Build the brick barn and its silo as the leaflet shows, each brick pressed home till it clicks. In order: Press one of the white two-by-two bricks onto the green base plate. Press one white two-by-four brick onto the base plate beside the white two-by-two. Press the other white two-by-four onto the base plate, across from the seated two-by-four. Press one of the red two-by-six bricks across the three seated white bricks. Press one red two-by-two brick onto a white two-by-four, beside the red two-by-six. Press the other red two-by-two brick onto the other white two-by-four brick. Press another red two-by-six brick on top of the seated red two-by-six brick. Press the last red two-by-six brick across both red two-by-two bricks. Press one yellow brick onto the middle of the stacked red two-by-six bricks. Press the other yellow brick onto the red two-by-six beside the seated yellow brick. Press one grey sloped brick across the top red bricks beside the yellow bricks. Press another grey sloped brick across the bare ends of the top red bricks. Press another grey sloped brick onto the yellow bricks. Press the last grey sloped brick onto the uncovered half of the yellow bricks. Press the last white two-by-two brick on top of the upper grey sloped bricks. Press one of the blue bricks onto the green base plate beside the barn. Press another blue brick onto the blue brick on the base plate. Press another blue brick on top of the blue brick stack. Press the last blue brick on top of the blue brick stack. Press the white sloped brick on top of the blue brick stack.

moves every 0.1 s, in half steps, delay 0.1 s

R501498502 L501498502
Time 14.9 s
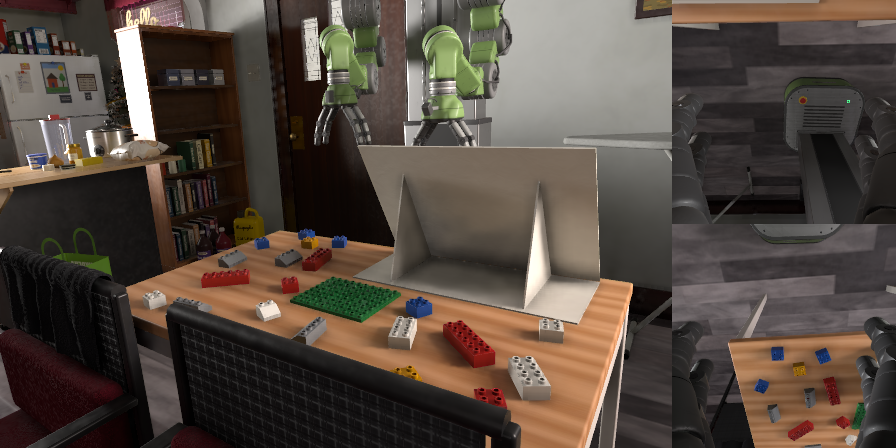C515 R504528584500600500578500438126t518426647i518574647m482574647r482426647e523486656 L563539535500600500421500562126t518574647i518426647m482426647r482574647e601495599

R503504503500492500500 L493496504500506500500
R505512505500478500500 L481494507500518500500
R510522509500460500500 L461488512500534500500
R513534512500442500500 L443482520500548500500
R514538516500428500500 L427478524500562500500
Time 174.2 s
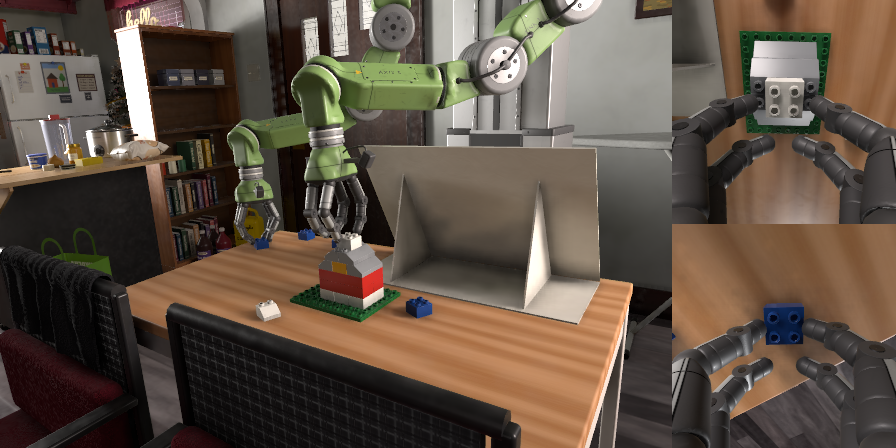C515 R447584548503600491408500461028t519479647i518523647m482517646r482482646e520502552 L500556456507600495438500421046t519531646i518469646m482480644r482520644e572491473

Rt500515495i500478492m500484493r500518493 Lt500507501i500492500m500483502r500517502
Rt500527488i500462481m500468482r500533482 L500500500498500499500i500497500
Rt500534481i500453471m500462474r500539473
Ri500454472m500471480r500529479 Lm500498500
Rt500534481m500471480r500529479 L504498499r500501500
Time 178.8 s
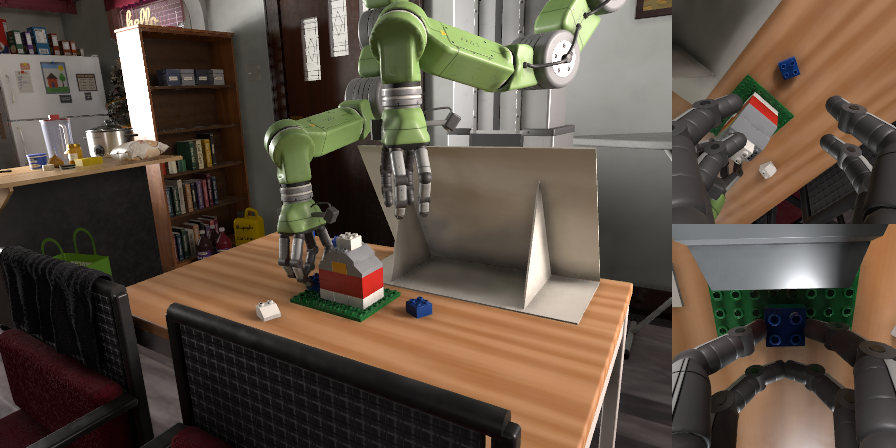C515 R484582468508600495439500421024t519481646i518522646m482505641r482496641e523501533 L527542438501600500509500400067t519541647i518458646m482459646r482541647e594490475

hold
R501496502
hold
hold
hold
hold
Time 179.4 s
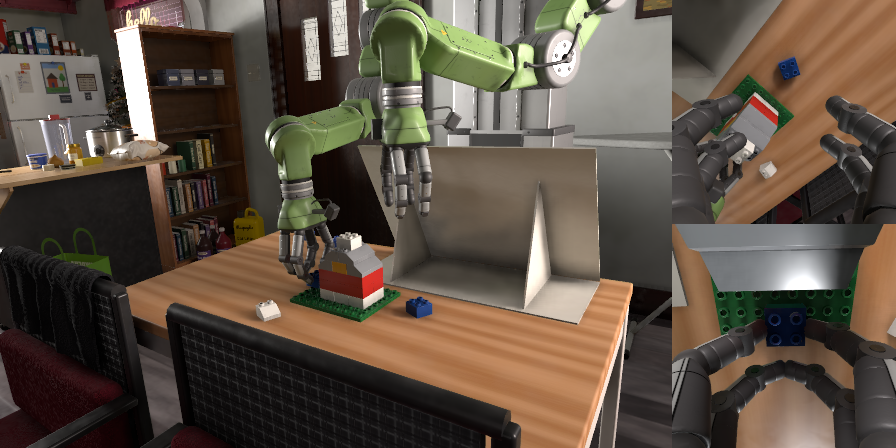C515 R485580468507600495439500421024t519481646i518522646m482505641r482496641e523501533 L528542438501600500509500400067t519541647i518458646m482459646r482541647e595489475

R501500502
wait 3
R501500502
R501502504
R501504504
R501506502
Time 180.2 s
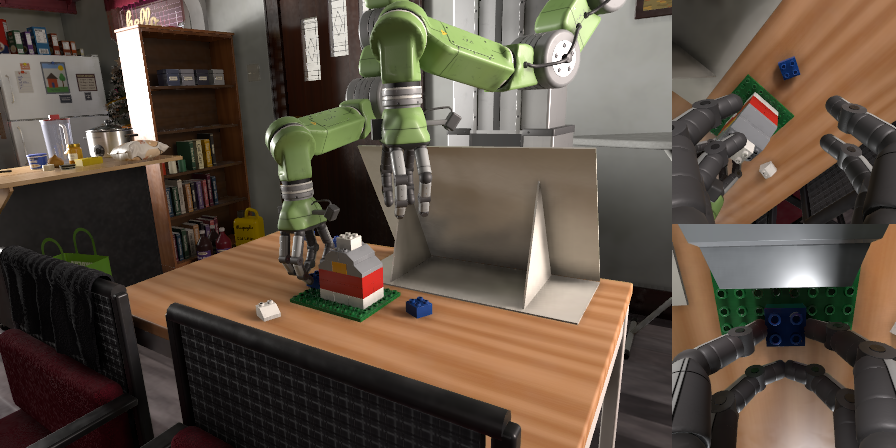C515 R485581469507600495439500421024t519481646i518522646m482505641r482496641e523502534 L528542438501600500509500400067t519541647i518458646m482459646r482541647e595489475

R502512501
R503518503
R505522505502500501500
R504522507
hold
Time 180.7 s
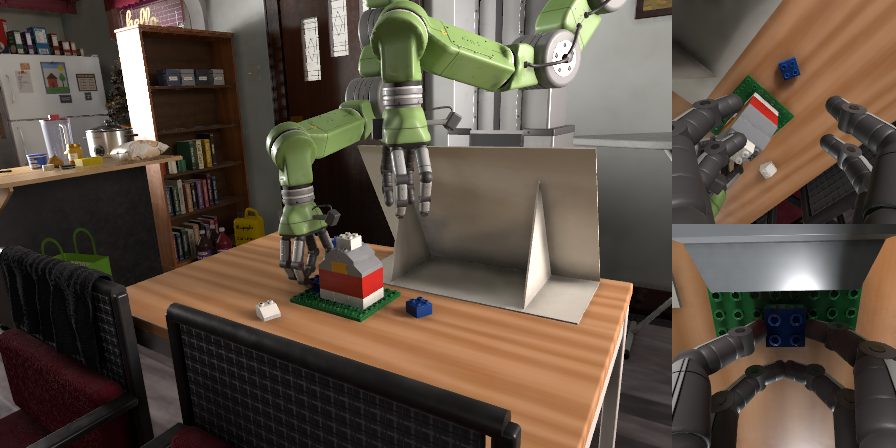C515 R485583468507600495439500421024t519481646i518522646m482505641r482496641e523501533 L528542438500600500509500400067t519541647i518458646m482459646r482541647e594489475

R504518507504500499500
hold
hold
R503510505502500501500t499526488i500462482m500477487r500523486 L500498500
R503504503t500509497i500486496m500492496r500508496 L500496500
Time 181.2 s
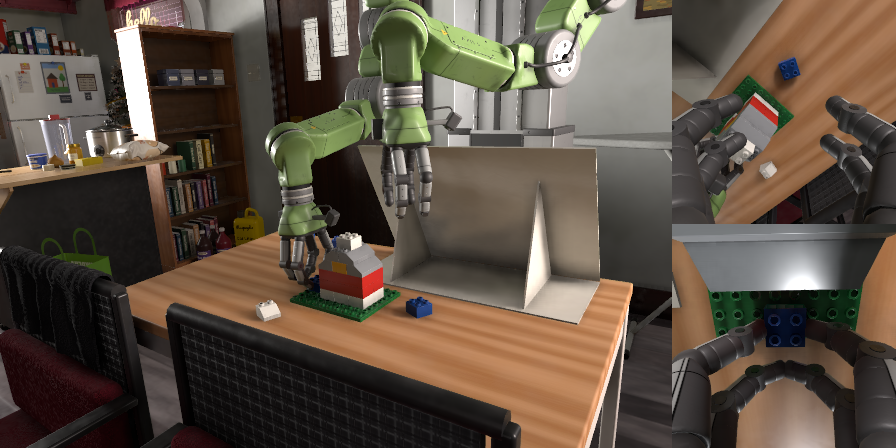C515 R485583468507600494439500421024t519481646i518522646m482505641r482496641e522501533 L528542438500600500509500400067t519541647i518458646m482459646r482541647e594489475

R501502502502500501500t500499500i500500501m500501500r500499500
R501500502t500499500i500501500
R501498502t500499500i500501500m500501500r500499500
R501494502t500499500i500501500m500501500r500499500 L501498504
R501476502t500495500i500505500m500508501r500492501 L495498511499496502500
